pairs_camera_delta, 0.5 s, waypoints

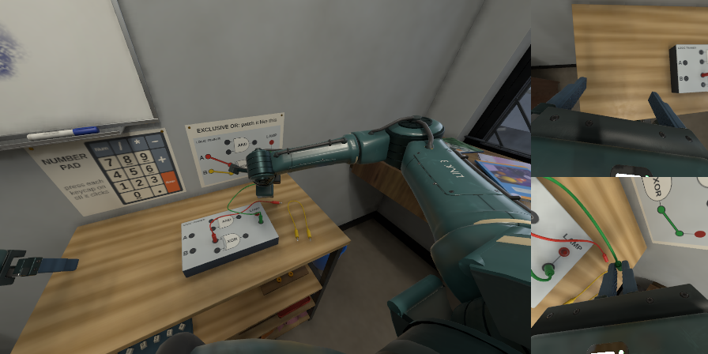R 7 26 605, 9 24 97, -1 -97 24, 11. L -429 170 327, -7 42 90, 99 -7 11, 110. Base. Camera 1289, 0 -81 -58

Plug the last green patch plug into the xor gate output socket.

R: position x=-29 y=+30 z=-61 rotation rx=+0.5 ry=-1.7 rz=+31.1 grip=-11 | L: position x=+1 y=+0 z=+0 | base forward=+0 left=+0 turn_left=+0.0
